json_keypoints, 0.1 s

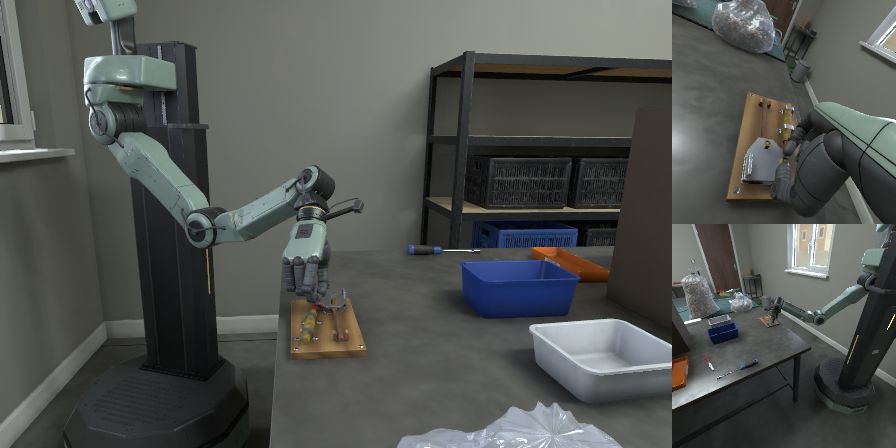R 316 668 29, 5 15 -99, 100 -3 5, 5, tips 22 39 128, 24 74 130, 8 52 89, -13 49 79. Base. Camera 1058 904 361, -94 -26 -22, -26 96 1
{"arm": {"points": [309.5, 649.2, 147.5, 303.2, 667.9, 28.5, 327.9, 667.1, 29.6], "thumb": [21.9, 39.3, 128.4], "index": [23.9, 73.8, 130.2], "middle": [8.3, 52.5, 89.2], "ring": [-13.4, 48.6, 79.2]}, "base": [0.0, 0.0, 0.000]}

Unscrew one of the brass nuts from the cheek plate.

{"arm": {"points": [308.5, 649.5, 148.4, 303.1, 668.7, 29.4, 326.9, 663.9, 30.1], "thumb": [21.9, 39.3, 128.5], "index": [23.8, 73.0, 130.1], "middle": [8.3, 52.5, 88.9], "ring": [-13.6, 48.6, 78.9]}}
